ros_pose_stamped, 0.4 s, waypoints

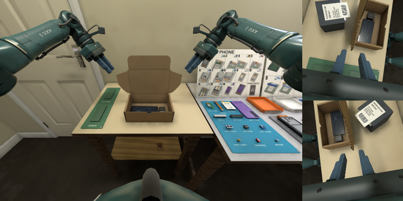R 600 -184 220, -1 53 -85, 100 1 0, 30. L 597 199 219, 0 -53 -85, -100 -1 0, 30. Base. Head 0 38. Camera 116 0 400, 79 0 -61, 0 -100 0
right_pose: {position: {x: 0.5997, y: -0.1842, z: 0.2200}, orientation: {x: -0.675, y: -0.684, z: -0.194, w: 0.199}}
right_gripper: {position: 0.0297}
left_pose: {position: {x: 0.5973, y: 0.1995, z: 0.2186}, orientation: {x: 0.681, y: -0.678, z: 0.198, w: 0.195}}
left_gripper: {position: 0.0297}
base: {forward: 0.0000, left: 0.0000, turn_left: 0.000}
head: {pan: 0.000, tilt: 0.662}

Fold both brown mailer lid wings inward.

right_pose: {position: {x: 0.5995, y: -0.1493, z: 0.1678}, orientation: {x: -0.675, y: -0.684, z: -0.194, w: 0.199}}
left_pose: {position: {x: 0.5962, y: 0.1675, z: 0.1663}, orientation: {x: 0.681, y: -0.678, z: 0.197, w: 0.195}}
